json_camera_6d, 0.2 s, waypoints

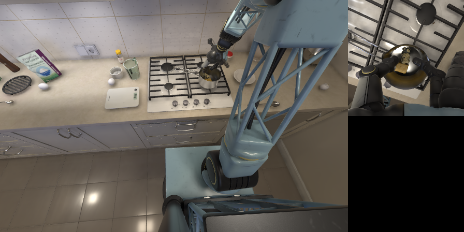R 226 -305 839, -11 26 96, 91 -36 20, 35, tips 0 -31 176, 30 122 159, 0 28 178, -30 125 157. Base. Camera 713, 0 -49 -87
{"arm": {"position": [0.226, -0.305, 0.839], "rotation": [-0.403, -0.894, 0.198, 0.909, -0.364, 0.204], "gripper": 0.035, "thumb": [0.000, -0.031, 0.176], "index": [0.030, 0.122, 0.159], "middle": [0.000, 0.028, 0.178], "ring": [-0.030, 0.125, 0.157]}, "base": [0.000, 0.000, 0.000]}

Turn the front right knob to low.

{"arm": {"position": [0.226, -0.318, 0.817], "rotation": [-0.404, -0.893, 0.200, 0.908, -0.365, 0.205], "gripper": 0.033, "thumb": [0.000, -0.030, 0.176], "index": [0.030, 0.125, 0.157], "middle": [0.000, 0.027, 0.178], "ring": [-0.030, 0.125, 0.158]}, "base": [0.000, 0.000, 0.000]}
